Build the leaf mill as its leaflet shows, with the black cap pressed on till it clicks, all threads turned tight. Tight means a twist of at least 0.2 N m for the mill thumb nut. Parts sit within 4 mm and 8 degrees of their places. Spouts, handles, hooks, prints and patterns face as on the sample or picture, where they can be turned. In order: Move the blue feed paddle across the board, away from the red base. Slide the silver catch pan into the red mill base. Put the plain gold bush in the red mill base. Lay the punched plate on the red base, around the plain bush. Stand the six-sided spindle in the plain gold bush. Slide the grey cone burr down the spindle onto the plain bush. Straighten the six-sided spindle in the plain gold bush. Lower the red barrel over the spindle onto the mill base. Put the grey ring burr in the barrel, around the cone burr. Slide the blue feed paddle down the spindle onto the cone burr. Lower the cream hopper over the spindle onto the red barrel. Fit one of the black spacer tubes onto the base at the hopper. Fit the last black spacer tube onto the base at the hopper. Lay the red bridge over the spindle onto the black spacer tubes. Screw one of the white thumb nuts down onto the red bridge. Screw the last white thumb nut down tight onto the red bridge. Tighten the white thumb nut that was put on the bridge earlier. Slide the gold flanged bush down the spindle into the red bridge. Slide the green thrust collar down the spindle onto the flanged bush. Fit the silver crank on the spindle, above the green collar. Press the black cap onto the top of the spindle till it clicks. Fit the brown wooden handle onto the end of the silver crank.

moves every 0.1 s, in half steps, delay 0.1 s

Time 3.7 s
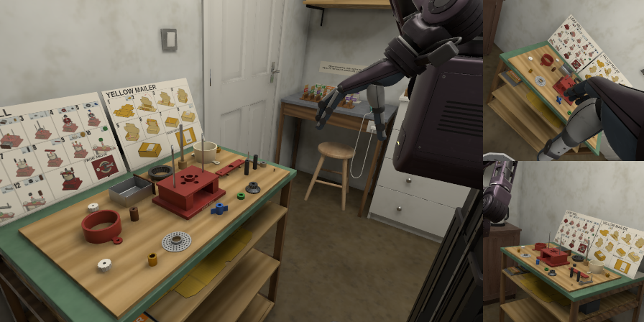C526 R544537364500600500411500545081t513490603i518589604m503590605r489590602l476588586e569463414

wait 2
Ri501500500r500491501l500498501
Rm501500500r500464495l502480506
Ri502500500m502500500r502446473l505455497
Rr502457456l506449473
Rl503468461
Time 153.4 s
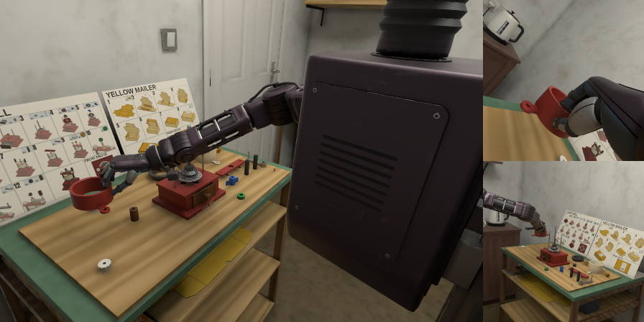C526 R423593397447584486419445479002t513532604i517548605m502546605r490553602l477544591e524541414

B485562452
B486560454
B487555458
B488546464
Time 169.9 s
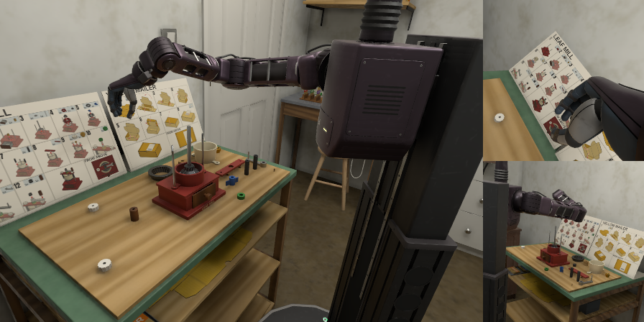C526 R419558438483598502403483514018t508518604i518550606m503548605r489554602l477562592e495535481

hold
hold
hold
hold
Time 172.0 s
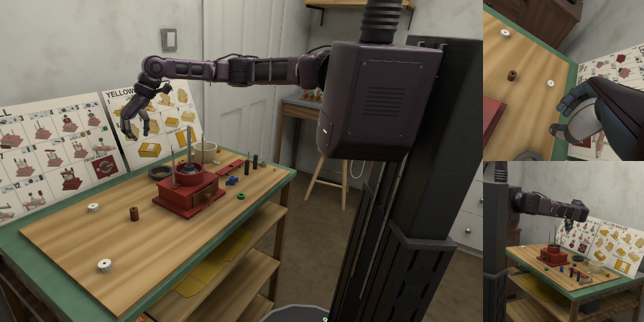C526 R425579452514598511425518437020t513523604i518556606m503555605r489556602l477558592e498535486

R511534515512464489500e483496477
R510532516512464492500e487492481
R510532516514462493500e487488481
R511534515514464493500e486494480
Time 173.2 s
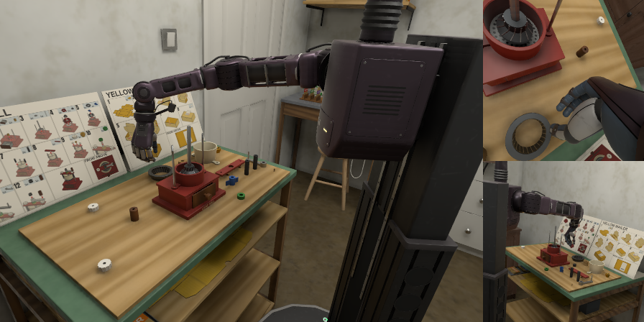C526 R430600464505588547491548413020t513523604i518556606m503555605r489556602l477558592e491535474

R509532508514468502500
R507530504510478501500
R504528501504488501500
R503516500
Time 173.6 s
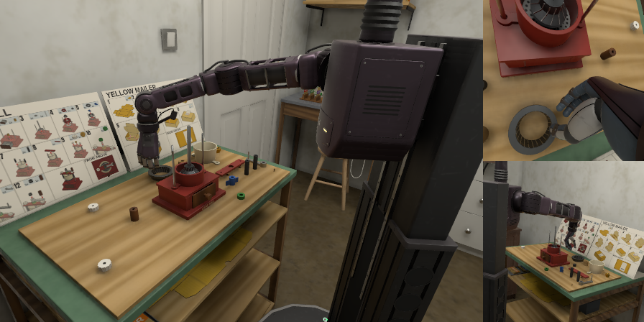C526 R432607466494583555509555417020t513523604i518556606m503555605r489556602l477558592e491538473

hold
hold
hold
R503520500
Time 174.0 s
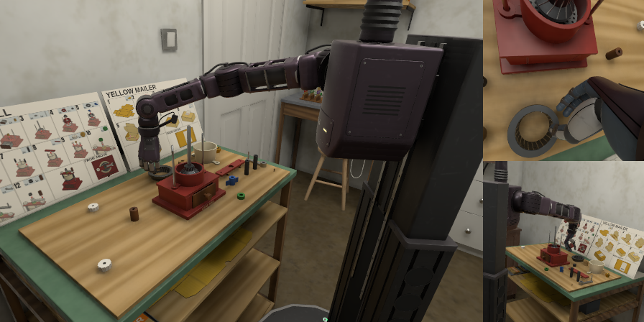C526 R432609466493583555510556418020t513523604i518556606m503555605r489556602l477558592e491539473

R506540502
R506550502
R504544501
R503538500
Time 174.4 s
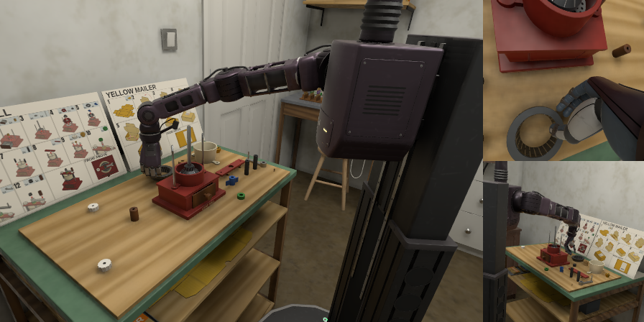C526 R432615467493583555510556418020t513523604i518556606m503555605r489556602l477558592e491543471

R503532497
R503520497
hold
Rm500501500
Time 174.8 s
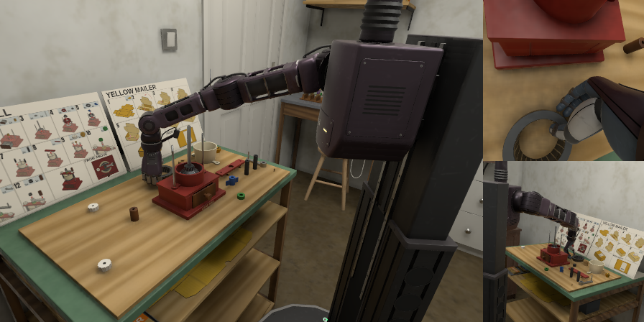C526 R433622467493583555510556418019t513523604i518555605m503555605r489556602l477558592e491547468

hold
Rm500502500
R500500500t500504500i500495500m500496500r500496500l500494500
R500502500
R502502501t500504500i500495500m500496501r500496500l500494500
R502500501t500499500i500494500m500496501r500496500l500494500
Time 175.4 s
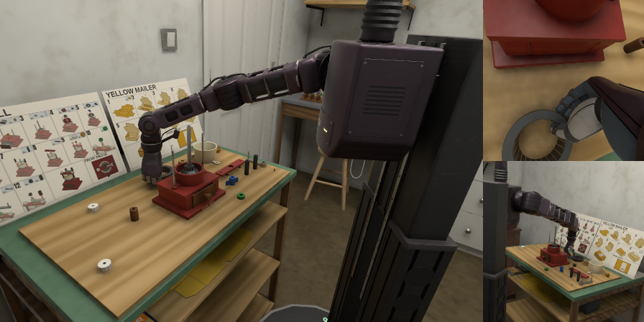C526 R432622467493583555510556418014t513525604i518551605m503552605r489553602l477553592e491547467

R502500501i500495500m500496500r500496500l500494500
R502500501i500494500m500495500r500496500l500494500
R502500501i500499500m500494500r500495500l501496500
Rt500501500i500498499m500497500r500494500l501496500
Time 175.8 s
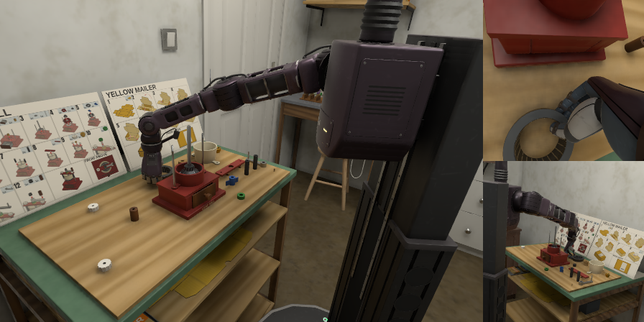C526 R432623467493583555510556418010t513524604i518546606m503547605r489548602l476546592e491548467

Rt500507499i499495498m500500499r500493500l500496499
Rt501515496i499491497m500499498
Rt502522492i499487495m500496497
Rt502522491i499487494m501495497r501496498
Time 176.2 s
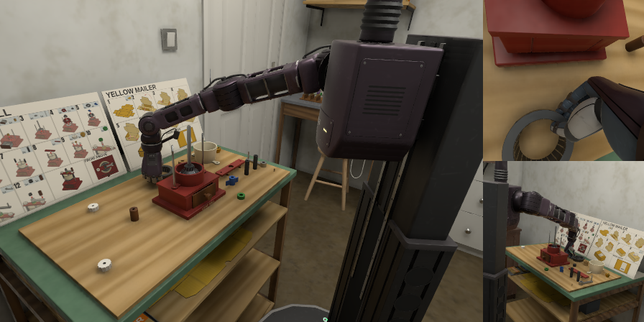C526 R432623468493583555510556418005t513527604i517544606m503544605r489542602l477541591e491548467

Rt502522491i499485494m501494497r502495498l500499500
hold
Rm500494498r501497498
Ri502485493m500495498
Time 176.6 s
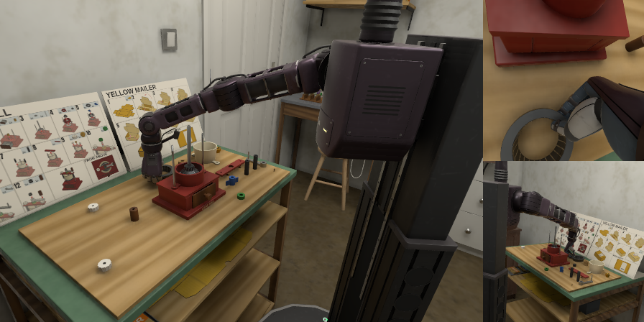C526 R432623468493583555510556417003t513528604i514544606m504543604r490540602l476540591e491548467

hold
hold
hold
Rr500499499
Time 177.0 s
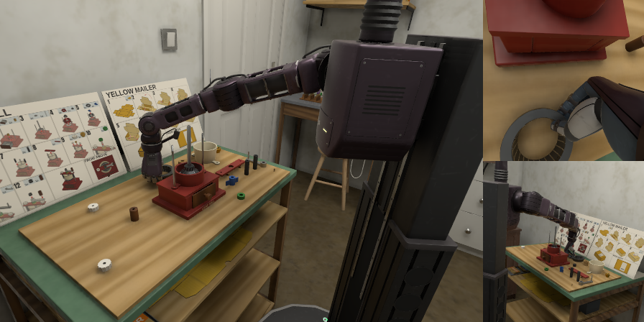C526 R432623468493583555510555417003t513527604i516543605m504543604r490540601l476540591e491548467

hold
hold
R501472496
R503446497
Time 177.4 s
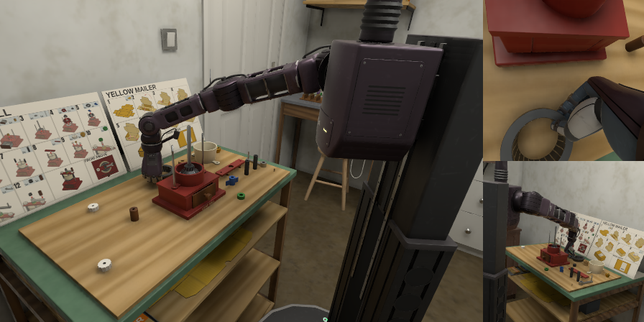C526 R432623468493583555510555417003t513528604i516544605m504544605r489541601l476540591e491548467

R501414498e500444543
R504396498501502498500e500434540
R503396497498512499500t500522491i500484493r501500500e499436531
R501408496497524500500e502442523
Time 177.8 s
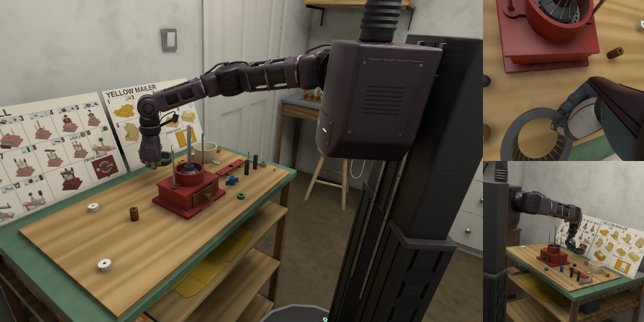C526 R432606467494583555509555417004t513528604i516544606m504544605r489541601l476540591e492538474

R502422494494534500500e501442517
R505428491494538500500i497488495r500498499e501444514
R509432487494540500500e507444517
R510432485494540500500e508452515
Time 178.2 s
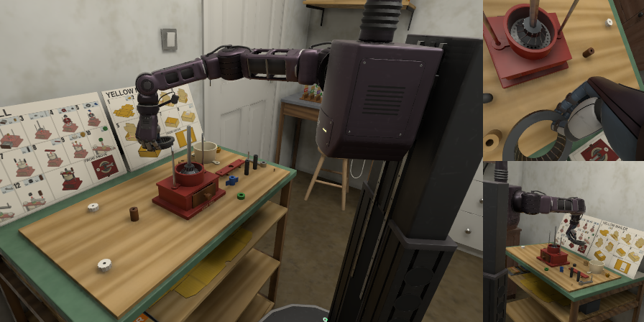C526 R433591466506585552489552415004t513528604i518544606m504544605r490543602l476540591e492527479

R513434482493540502500i499485493e514456520
R515434479493540502500e516462522
R518436476493540502500e519460521
R521438473496540502500t502522491i498487494
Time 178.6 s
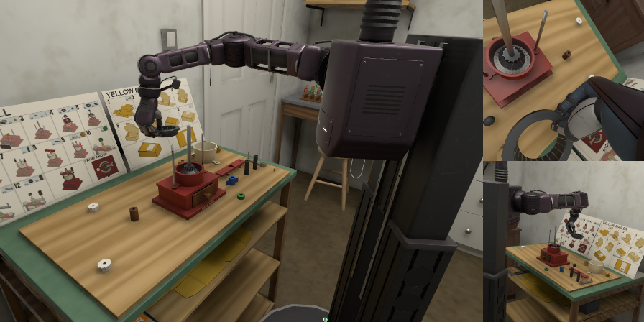C526 R436579463518588544466547419004t512528604i519543606m504544605r489542602l476540591e495517483

R522440471496540502500
R523444470495540503500
R526446467495540503500
R529448467495540503500
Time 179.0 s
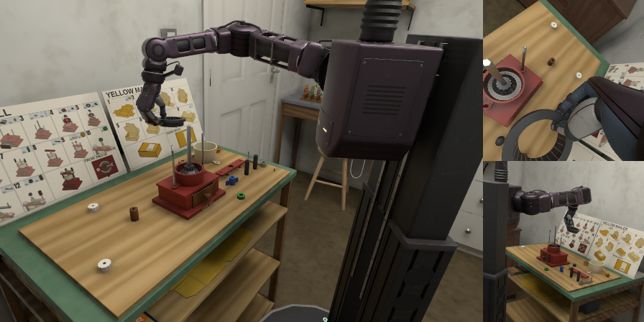C526 R440568457527590534443543430004t513528604i518543606m504544605r489542602l476540591e499510487

R530448462496540505500
R531450461496540505500
R532454459496540505500
R534456458496540505500e519464506
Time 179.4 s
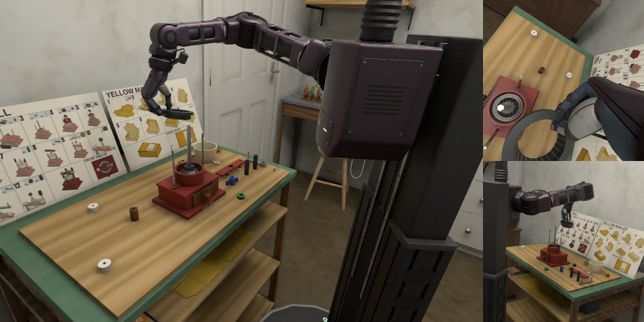C526 R446558450532592523425539447004t513528604i518543606m504544605r489542602l476540591e503504490

R536462455498540506500e517464502
R535474453499538504500e513468498
R529514464500530500500
R515558476501520493500
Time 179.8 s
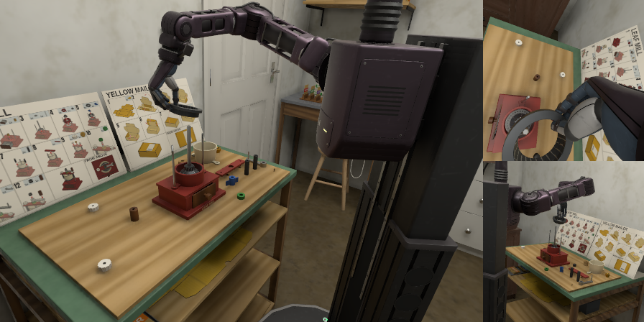C526 R452553441532594513412535468004t513528604i518543606m504544605r489542602l476540591e506498491

R506594490502510489500
R498608496503504487500
R500610497505500485500
R500600497505498485500
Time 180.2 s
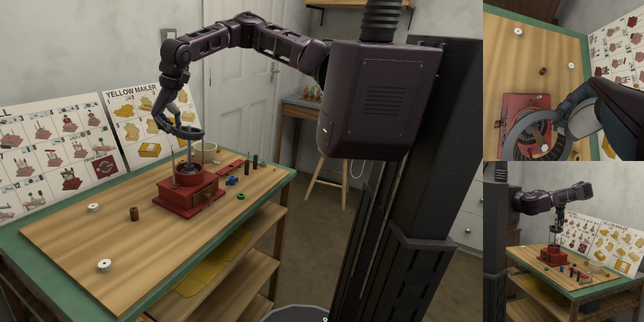C526 R453572440540591512413542474004t513528604i518543606m504544605r489542602l476540591e502504489

R503576497503500490500
R501552498502500494500
R501524498
Rt502522491i498485493r500499500
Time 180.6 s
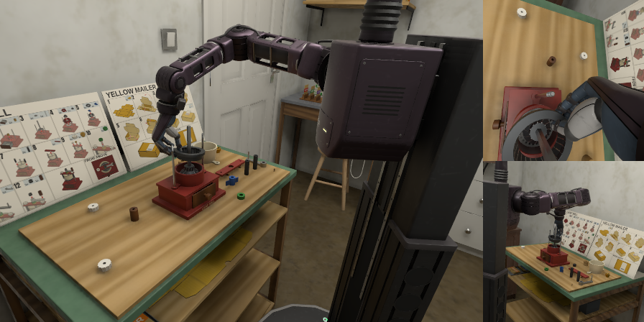C526 R454586440546588514416548475004t513528604i518543606m504544605r489542602l476540591e497513486

hold
R503496497
hold
R501502496504500498500
R500510494510500501500
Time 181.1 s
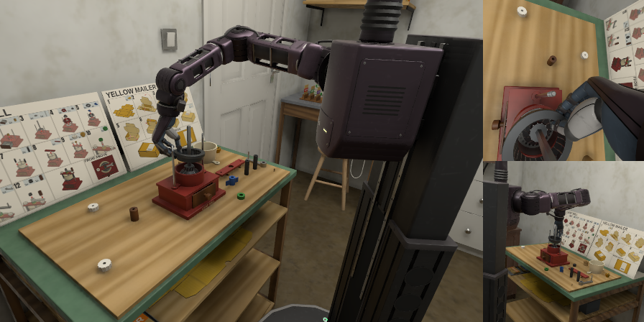C526 R453586440546588514416548475004t513528604i518544606m504544605r489542602l476540591e497513485

R500518494516502503500
R498522493516502506500
R500522494513500503500
R500518497507500501500
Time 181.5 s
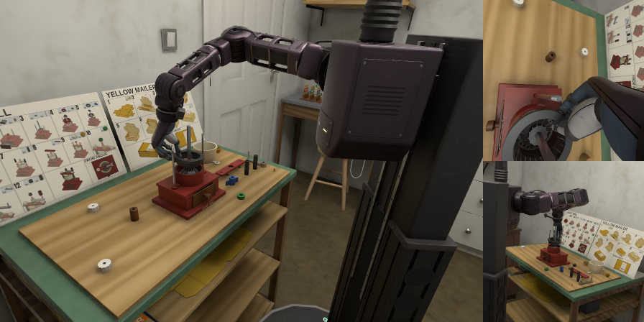C526 R453590439544587521415548479004t513528604i518544606m504544605r489542602l476540591e495514482

R501514498
R503512500
R504510498
R506506500
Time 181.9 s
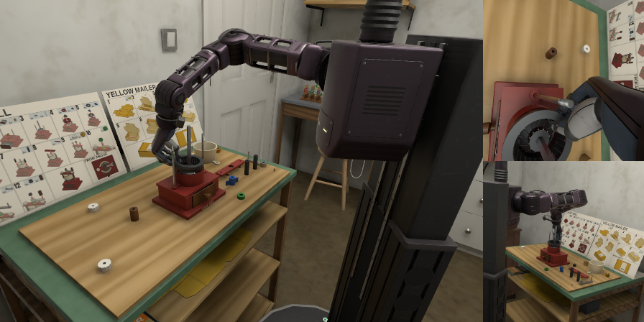C526 R453594439544587523415548481004t513528604i518544606m504544605r489542602l476540591e493515480

R504506498
R504506498
R503504497
hold
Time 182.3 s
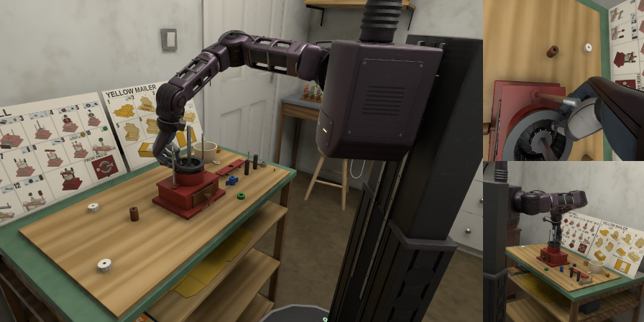C526 R453596439544587523415548481004t513528604i518543606m504544605r489543602l476540591e493517480

hold
R503500497502500501500t501511497i499492497m500497499
Rt501500500i500499500m500499500r500499500
Rt500498500i500503500m500502500r500502500l500502500
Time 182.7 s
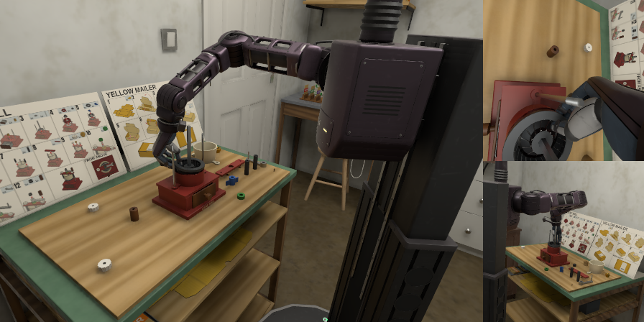C526 R453596439543587524414548481005t512526604i517543605m504544605r489542602l476540591e493517480

Rt500497499i500506500m500505499r500504500l499504500
Rt500493499i500511499m500509499r499517501l499510500
Rt500493500i500517500m500511500r500513500l500516501
Rt500498500i500518500
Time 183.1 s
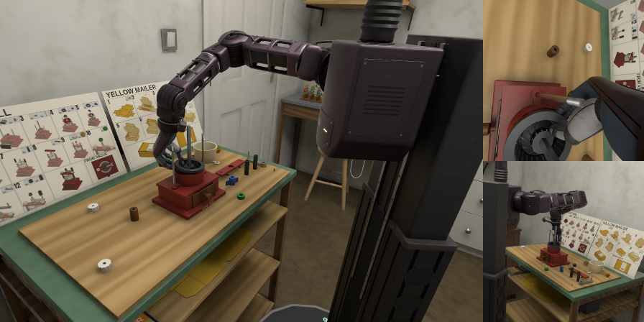C526 R453596439543587524414548481015t512521604i517546604m504550604r489552603l476547591e493517480

Rt500502500i501517501m500507501l500508500
R500494500i501506501m500503501l501503500e498488496
R501476498i500497501m500500501e503484503
R503456497i500494501m500499500l501501500e506474505
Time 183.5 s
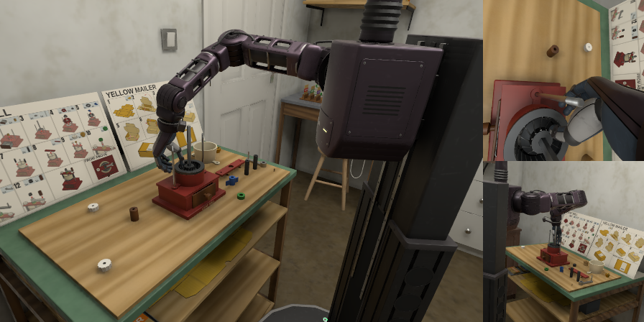C526 R453595439543587524414548481027t512521604i518563605m504558605r489557602l476558592e493516480

R503440497t500501501
R501422498i500497500
R501406498
R503400500
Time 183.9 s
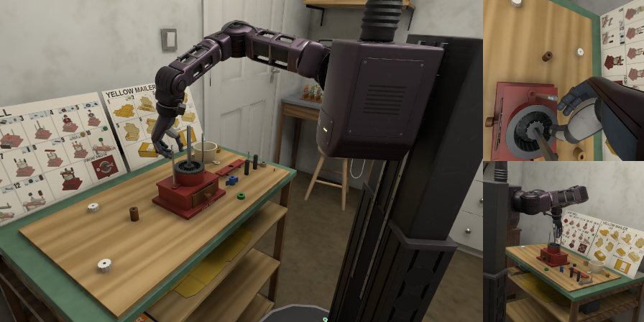C526 R453583439543587524414548481022t512522605i518557605m504557605r489557602l477559592e495510481

R504406498e517448502
R503422497e514446493
R501442496e511454491
R500464497e507474495
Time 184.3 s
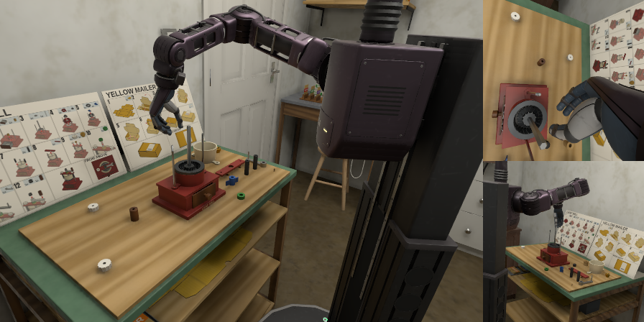C526 R453565439543587524414548481022t512522605i518557605m504557605r489557602l477559592e498500482

Re504488498
hold
hold
hold
hold
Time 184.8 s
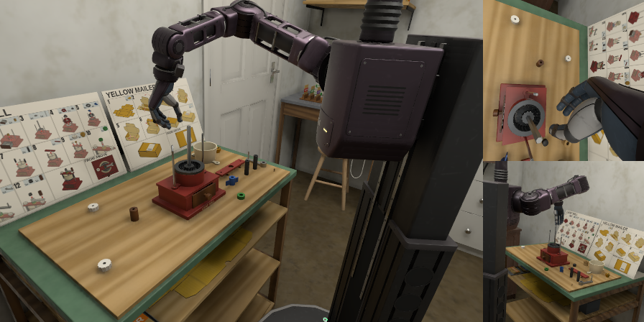C526 R453562439543587524414548481022t512522605i518557605m504557605r489557602l477559592e499496481

hold
R504500498
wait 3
Rt500499500i500502501
Rt500492501i500510502m500505501r501496498l500499500
Rt500481501i501521501m500516502r501483487l503489496
Rt500473499i502524499m501526501r502478472l505477483
Rt500475497i502522497m502527499r502482461l505476468
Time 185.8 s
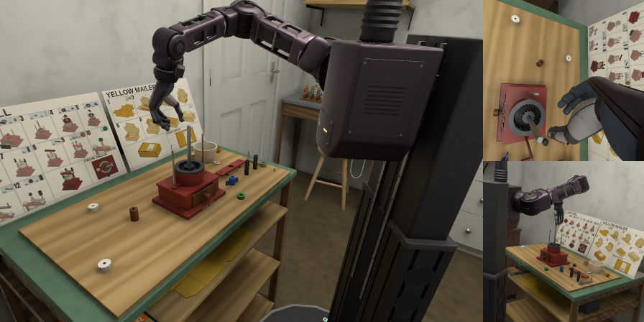C526 R453563439543587524414548481038t512514606i518567607m504563606r490550598l478555591e499496481

Rr501494468l501487466
Rr500499485l501497478
Rl501500492
Rr500500497l501500496
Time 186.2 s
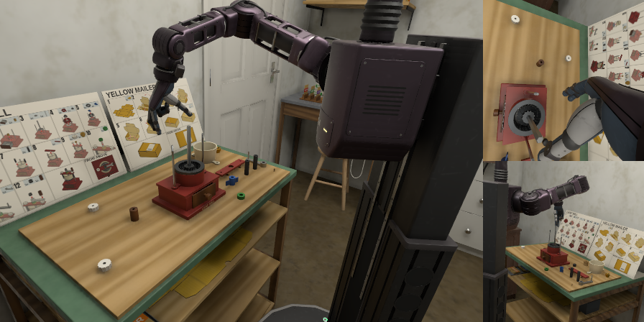C526 R453563439543587524414548481081t512490603i520589604m505589606r491534558l482532554e499496481

Rr500500498
hold
Rr500501499
hold
R501496498t500507502i500495501m500495500
R507480504496498502500t500517502i500485501m500488500
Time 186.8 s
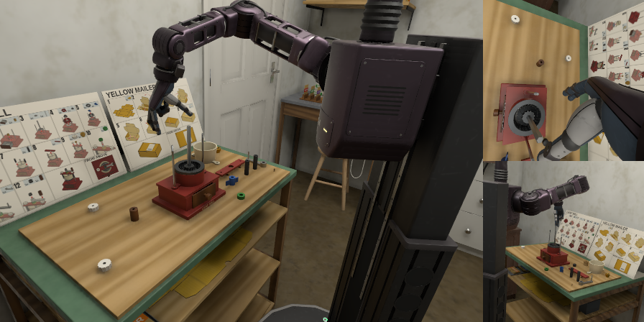C526 R453563439543587524414548481081t512489603i520589604m506590605r491534556l482532551e499496481

R518460510490496505500t500516501m500488500
R545454531482494508500i500490500m500488500
R572462551475492510500t500506500i500497500m500495500l500500499
R589482569472492511500t500501500i500498500m500497500
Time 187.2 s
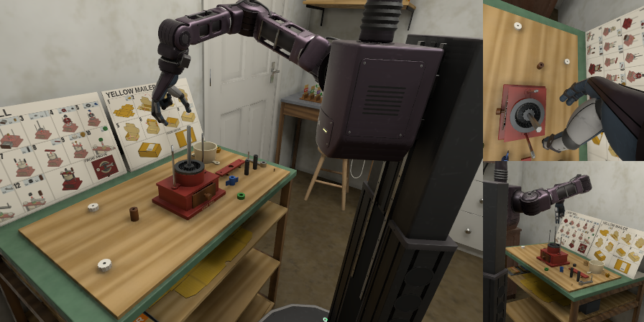C526 R457557442540590519413544476057t512506605i520574605m505576605r492534555l482532550e505495488

R592506571471490509500m500498500
R590530567471490506500
R587548562471488506500
R579564558469488505500
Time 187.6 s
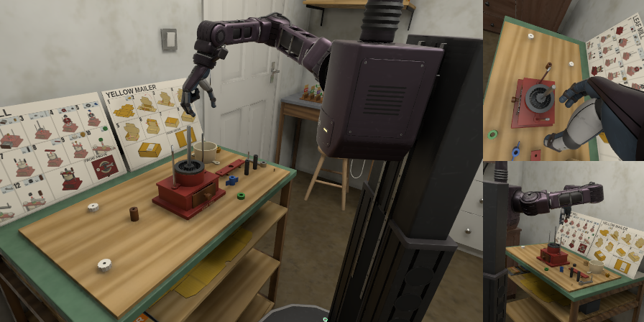C526 R474557455533594503413532463053t512507605i520572605m505573605r491534555l482533550e529506509

R572576554469486505500
R559590545469486502500
R545600536469484502500
R527610523472486502500
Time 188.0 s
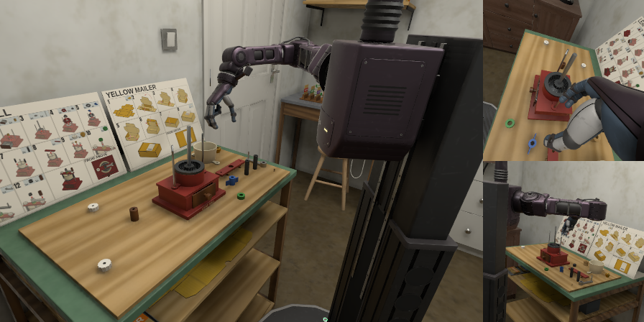C526 R488572466530594486416519449053t512507605i520572605m505572605r491534555l482532550e552522516

R512614513476488500500
R505614507486492501500
R500604503
R501582498e463514494
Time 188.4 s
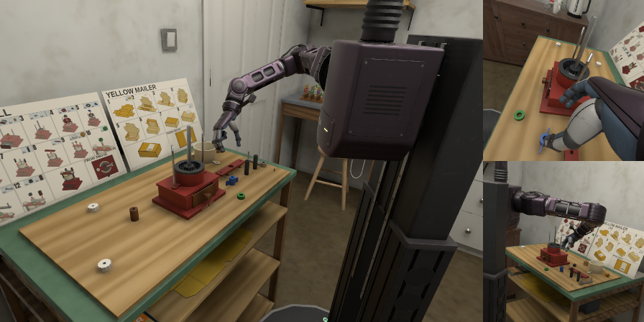C526 R492594469531591472420509440053t512507605i520572605m505572605r491534555l482532550e553525516

R500556497e473516495
R500528497
R500508497500500500500
hold
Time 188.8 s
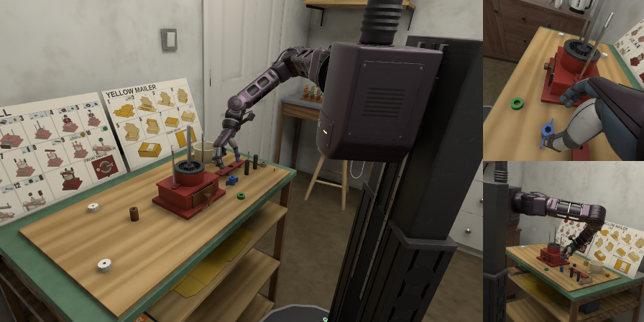C526 R492607469531591472420509440053t512507605i520572605m505572605r491534555l482532550e547527516

hold
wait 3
R498500499
hold
hold
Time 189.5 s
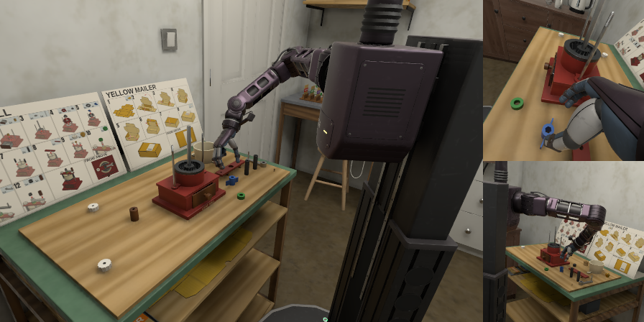C526 R492607469531591472420509440053t512507605i520572605m505572605r491534555l482532550e546527516

R500498497
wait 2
R507518495t500504500i500495500m500495500
R514536493
R515550492t500504500i500495500m500495500
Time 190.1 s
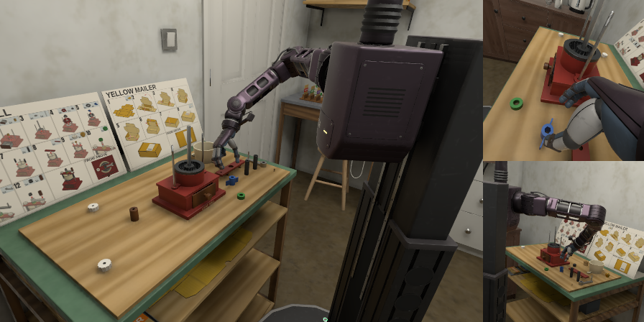C526 R492608469531591472421509440051t512508605i520571605m505571605r491534555l482532550e546528516

R508552494t500504500i500495500m500495500
R504546495t500504500i500495500m500495500
R501538498t500504500i500495500m500495500
R501520498t500504500i500495500m500495500
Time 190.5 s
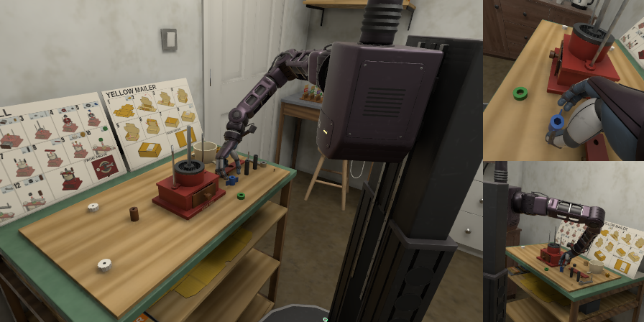C526 R494618468531591472421509440039t513513605i520564605m505564605r491534555l482532550e542531514

Rt500505500i500495500m500495500
R500502497i500494500m500495500
Rt500505500i500494500m500494500
Rt500502500i500494500m500494500
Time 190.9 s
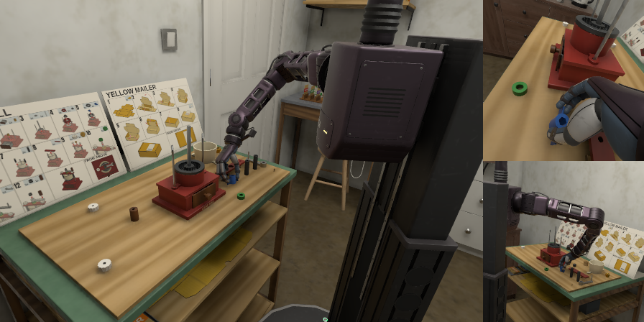C526 R495621468531591472421509440029t513517605i520558606m505558606r491534555l482532550e540532514

Rt500500499i500494500m500494500
Ri500494500m500494500
Ri500493500m500494500
Ri500493499m500493499
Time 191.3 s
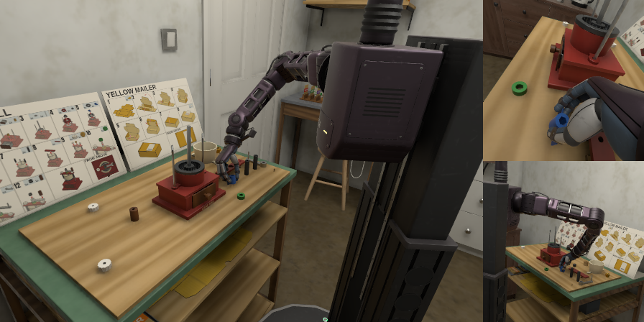C526 R494621468531591472421509440022t513517604i520552606m505552606r491534555l482532550e540532514

Ri500493499m500493499
Rt500504500i499498499m500498498
Rt500511499i499497499m500497498r500500499
Rt501517497i498496498m500495497r500500497l501500498
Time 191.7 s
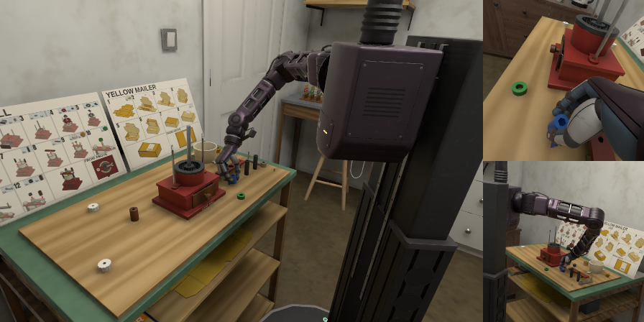C526 R494621468531591472421509440018t513516604i520544605m505548606r491534555l482532550e540532514

Rt501516496i498494497m499492496
Rt500514497i499493498m499491496l501500498
R500486497t499508498i500496499r500500498l501500498
R500462497m500491497r500500498
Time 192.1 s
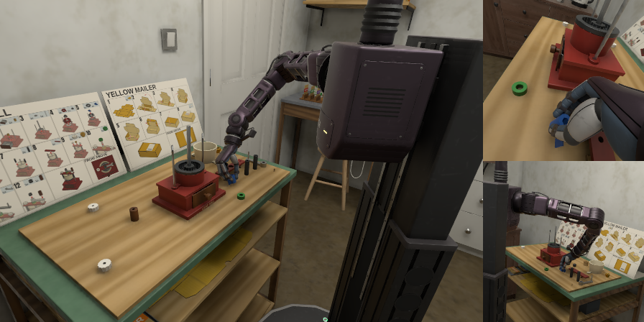C526 R494621468531591472421509440011t514522604i519542604m505549606r492534553l483533548e540532514

R501432498i500499500r500500498l500500498
R501404498t499509498r500500498l500500498
R498386496500496500500
R494380492500492500500t499512497i499499499m499490495r500500498l500501498
